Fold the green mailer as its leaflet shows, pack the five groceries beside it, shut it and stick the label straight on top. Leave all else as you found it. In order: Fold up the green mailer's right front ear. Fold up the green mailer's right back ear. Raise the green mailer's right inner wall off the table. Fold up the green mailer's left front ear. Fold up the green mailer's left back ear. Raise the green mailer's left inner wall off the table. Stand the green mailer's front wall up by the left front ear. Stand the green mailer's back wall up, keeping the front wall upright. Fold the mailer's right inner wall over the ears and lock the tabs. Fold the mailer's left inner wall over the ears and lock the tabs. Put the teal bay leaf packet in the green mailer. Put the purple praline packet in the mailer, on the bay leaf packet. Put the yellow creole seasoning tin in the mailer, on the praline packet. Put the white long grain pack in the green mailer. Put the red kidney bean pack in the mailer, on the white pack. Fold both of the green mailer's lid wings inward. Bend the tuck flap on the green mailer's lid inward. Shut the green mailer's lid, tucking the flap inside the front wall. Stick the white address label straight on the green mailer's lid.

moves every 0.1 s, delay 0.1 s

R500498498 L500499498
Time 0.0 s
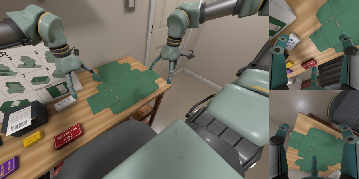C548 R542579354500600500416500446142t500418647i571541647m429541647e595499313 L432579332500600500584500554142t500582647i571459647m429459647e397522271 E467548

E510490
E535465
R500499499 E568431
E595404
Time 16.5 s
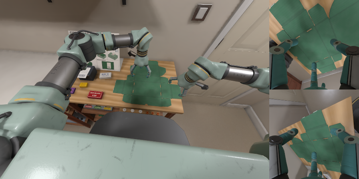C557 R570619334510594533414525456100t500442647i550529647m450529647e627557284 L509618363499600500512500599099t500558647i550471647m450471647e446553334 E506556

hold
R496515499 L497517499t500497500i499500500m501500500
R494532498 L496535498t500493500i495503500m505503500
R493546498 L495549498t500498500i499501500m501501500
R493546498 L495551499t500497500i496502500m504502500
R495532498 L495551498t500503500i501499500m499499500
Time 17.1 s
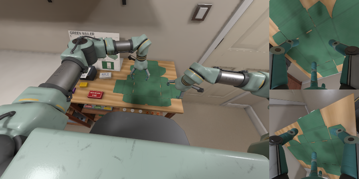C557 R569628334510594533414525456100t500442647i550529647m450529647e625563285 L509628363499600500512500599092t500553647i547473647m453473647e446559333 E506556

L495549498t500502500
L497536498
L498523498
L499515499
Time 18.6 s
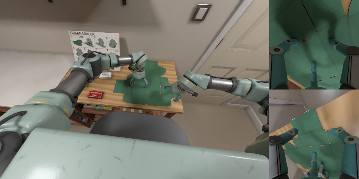C557 R568636335510594533414525456100t500442647i550529647m450529647e624568286 L508649364500600499512501599096t500556646i549471646m453471646e448573332 E506556

Lm496502501
hold
hold
R499512500 Li499501501
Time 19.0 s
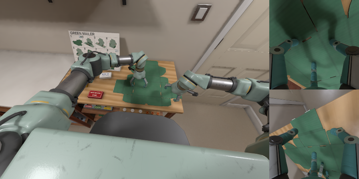C557 R568636335510594533414525456100t500442647i550529647m450529647e624568285 L508649364500600499512501599095t500556646i549472646m453472646e448573332 E506556

R498524500 Lm495502501
R498527500
R497519500
R492509501
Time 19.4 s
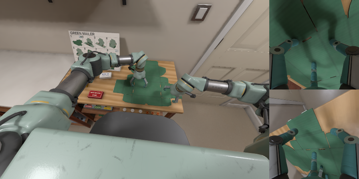C557 R568643335510594533414525456100t500442647i550529647m450529647e623572285 L508649364500600499512501599095t500556646i548472646m452472646e448573332 E506556

R487504501 Li500502501
R488502501501500502500
R494500501501500505500i499504500e502501497 Lt500500501m494502501
R499496500502500510500i499505500 Li500501502
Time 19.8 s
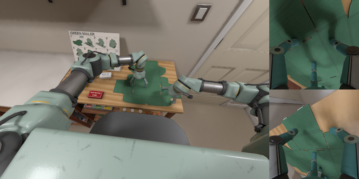C557 R565645336510594533414525455100t500442647i551524646m450529647e621574287 L508649364500600499512501599095t500556646i548472646m452472647e448573332 E506556

R502492500502500515500
R503488499503501519500
R503485499503501520500i498506501
R500484499502501517500i497507501 Lt500501500
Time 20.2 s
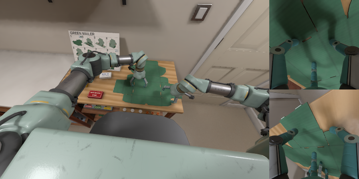C557 R566643335496594534411513456100t500442647i553524646m450529647e627574280 L508649364500600499512501599096t500556647i549472647m452472647e448573332 E506556

R497483500502500514500 Lm494501500
R492480501501500511500i497508500 Lt500501499i500501500
R488478501501500510500i496509500
R481478502i496510500 Lm494501500
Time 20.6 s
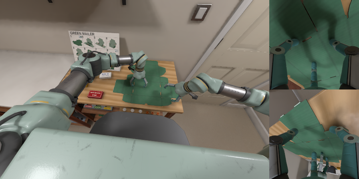C557 R566637335480591537410499456101t500442647i554523647m450529647e631573271 L507649364500600499512501599096t500556647i549472647m452472647e447573332 E506556

R476480502i495511500
R470485503501501501500i495512500
R467491504501501499500i495513500e484501527
R464502505501501498500i495514500
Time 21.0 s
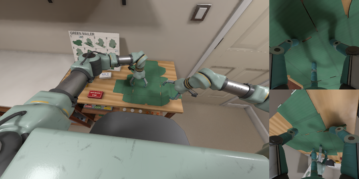C557 R560630336476590536411494455100t500442647i551524646m450529647e630571275 L507649364500600499512501599096t500557646i549472646m452472646e447573332 E506556

R464512505500501495500i499511501 Lt500499500m494501501
R465518505500501492500
R465518504500501489500i503501501
R467520503500501487500i502499500
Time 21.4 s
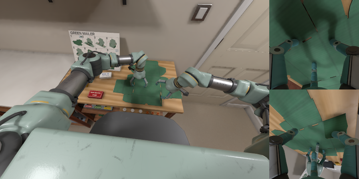C557 R548632337481591535410498455102t500442647i546539646m450529647e622574286 L508649364500600499512501599096t500556646i548472646m451472646e448573332 E506556

R471524502500500486500i502497500 Lt500500501m495501501
R479525502499500487500i502497500 Li500502502
R487519501499500490500i501497500
R495492501499500494500i501497500
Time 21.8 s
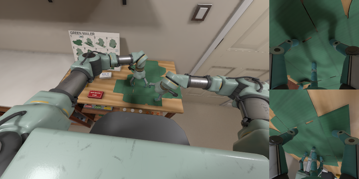C557 R539641338495594535411512456102t500442647i549536647m450529647e608577299 L508649364500600499512501599096t500556647i548472646m451472647e448573332 E506556

R500466503500500497500e496473511 Li501502501
R510451514501500498500i502499501
R519451525501500498500i501497500
R530469538500501497500 Lm495501500
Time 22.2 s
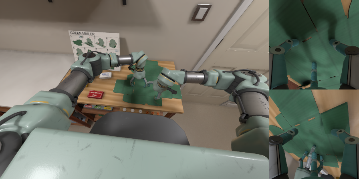C557 R538633340501594534412517455101t500442647i550532647m450529647e605570303 L508649364500600499512501599096t500556647i548472647m451472647e448573332 E506556

R536484547500500497500
R540495552499500497500i500499500
R541498553500500497500 Lt500499499
R541499553500500497500 Li501502501
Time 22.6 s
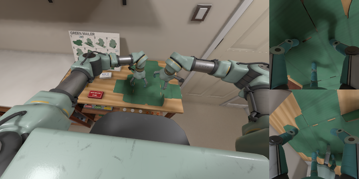C557 R550625355504594534413520456100t500442647i550530647m450529647e609563302 L508649364500600499511501599096t500556647i548472647m451472647e448573332 E506556

R541499553500500496500
R541500553500500496500 Li502502501m495500500
R539504550500500496500 Lt500501500
R530522538
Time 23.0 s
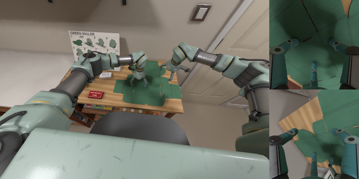C557 R565625374508594533414523455100t500442647i550529647m450529647e608562303 L508649364500600499511501599095t500555646i548472647m451472647e448573332 E506556

R519538523
R508536510501500499500 Lt500501501
R502520503
hold
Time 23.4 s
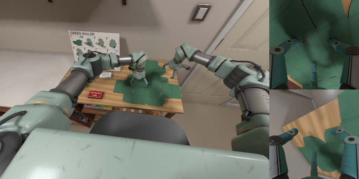C557 R574635384510594532414525455100t500442647i550529647m450529647e603568305 L508649364500600499511501599095t500555646i548472647m451472646e448573331 E506556

Lm496500501
Lt500502500
hold
hold
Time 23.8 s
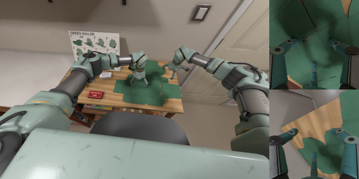C557 R574637384510594533414525455100t500442647i550529647m450529647e603569305 L508649364500600499511501599096t500556647i549472647m451472647e448573332 E506556

R499511500 Lt500502500
R499522500
R499525500
R498518500
R492508501
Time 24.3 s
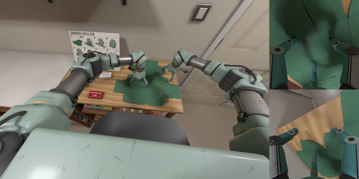C557 R574643384510594533414525456100t500442647i550529647m450529647e602573305 L508649364500600499511501599096t500556647i549472647m451472647e448573332 E506556

R486503501
R488502501500500502500
R493500500501500504500
R499496500501500510500 Li501501501
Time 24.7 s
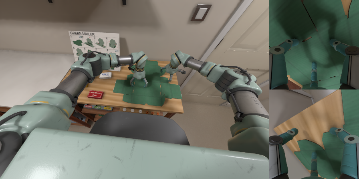C557 R571645385510594533414525455100t500442647i551525646m450529647e600574306 L508649364500600499511501599096t500556647i549472647m451472647e448573332 E506556

R502492499502500516500 Lm496500500
R503488499502501519500
R502485499503501520500
R499484499502501517500i497506501
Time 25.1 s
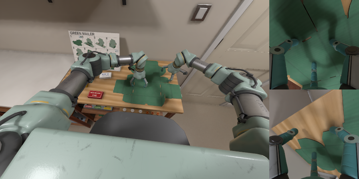C557 R572643385496594535411513455100t500442647i553524646m450529647e604575302 L508649364500600499511501599096t500556647i549472647m451472646e448573332 E506556

R496483500502500513500
R492481500501500511500i497508500
R487479501501500509500i496508500
R481478501501501507500i496509500
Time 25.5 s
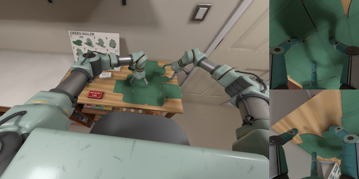C557 R572637385481591537410499456101t500442647i553523647m450529647e609576298 L508649364500600499511501599097t500556647i549472647m451472646e447573332 E506556

R476480502i496510500 Li500502501
R470486503500501501500i495511500 Lt500500499m496500501
R466493504500500499500i495512500
R464503504500500497500i495512500
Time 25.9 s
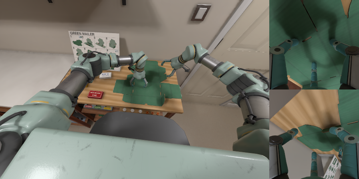C557 R566630386476590537411494456100t500442647i551526646m450529647e608573300 L507649364500600499511501599097t500557647i549472647m451472646e447573332 E506556

R465513504500501495500i499508500 Lt500500501
R465518504500501491500i502505501
R465519503500501488500i503502501e466500521
R466520503499500487500i502501500 Lm497500501
